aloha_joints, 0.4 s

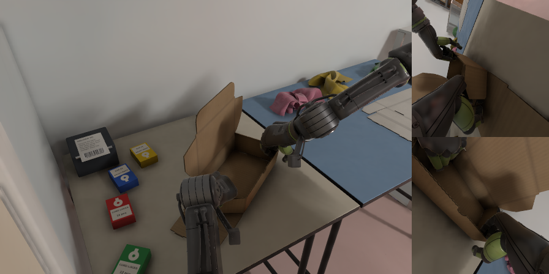R joints 103 12 -118 94 56 -64 64, 547 -29 47, 15 -37 -92, 91 42 -2, 15, tips 15 26 124, 15 67 125, 6 44 74, -10 40 66, -21 39 60. L joints 32 38 -26 101 63 -68 -63, 535 199 1, 49 9 -87, -15 99 2, 0, tips 10 -33 108, 20 -46 105, 7 -46 62, -10 -43 54, -22 -42 50. Torso joints 286. Base. Camera 71 495 616, 69 -42 -59, -54 -84 -3
[0.550, 0.662, -0.450, 1.754, 1.100, -1.193, -1.102, 0.00, 0.010, -0.033, 0.108, 0.020, -0.046, 0.105, 0.007, -0.046, 0.062, -0.010, -0.043, 0.054, -0.022, -0.042, 0.050, 1.802, 0.207, -2.064, 1.638, 0.983, -1.118, 1.113, 0.15, 0.015, 0.026, 0.124, 0.015, 0.067, 0.125, 0.006, 0.044, 0.074, -0.010, 0.040, 0.066, -0.021, 0.039, 0.060, 0.286, 0.000, 0.000, 0.000]

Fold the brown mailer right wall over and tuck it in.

[0.536, 0.655, -0.455, 1.714, 1.118, -1.185, -1.127, 0.00, 0.020, -0.055, 0.094, 0.023, -0.034, 0.096, 0.006, -0.045, 0.063, -0.010, -0.043, 0.055, -0.021, -0.041, 0.051, 1.773, 0.210, -2.042, 1.607, 0.972, -1.134, 1.088, 0.00, 0.016, 0.040, 0.122, 0.017, 0.057, 0.123, 0.006, 0.044, 0.072, -0.010, 0.040, 0.064, -0.021, 0.039, 0.057, 0.285, 0.000, 0.000, 0.000]
